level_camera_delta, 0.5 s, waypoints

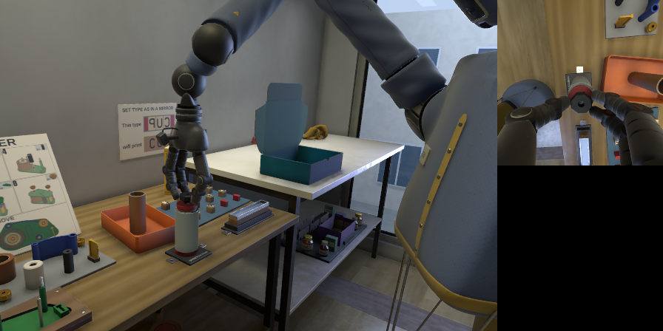R -132 276 790, 0 100 0, -73 0 69, 34, tips 0 -29 177, 15 28 178, -15 28 178. Camera 438, 1 25 97, 100 -5 0

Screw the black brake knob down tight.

R499500498500531500478t500521492i500485496m500483494
